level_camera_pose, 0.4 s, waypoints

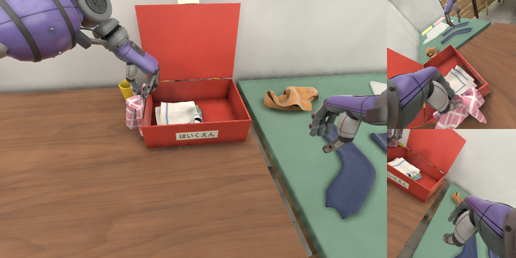R 278 297 259, 0 100 0, -2 0 100, 30, tips 15 24 124, 21 69 125, 4 69 125, -12 70 121. L -140 302 434, -15 99 -1, -98 -15 -9, 2, tips 14 -32 125, 20 -49 125, 4 -49 126, -13 -47 121. Base. Head 9 46. Camera 430, 0 72 70, 100 0 0
R570574315500600500498500600030t500500500i500500500m500500500r500500500 L465576358485599499402485491002t500500500i500500500m500500500r500500500 B500500500 E500500

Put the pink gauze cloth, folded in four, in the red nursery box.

R570574315500600500498500600031i500501500 L491580361463593496408462491000t503484495i500507497m500505497
